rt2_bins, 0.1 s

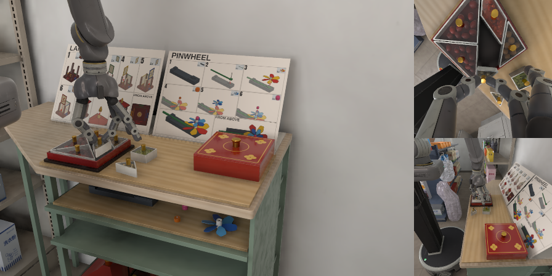R 406 -105 93, -3 4 -100, 63 -78 -5, 9, tips 0 -16 176, 30 95 176, 0 16 178, -30 99 175. Camera -474 -620 480, 90 21 -37, 23 -97 0

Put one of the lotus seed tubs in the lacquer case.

0 128 128 124 128 128 128 255 128 128 128 128 128 128 128 128 128 128 128 128
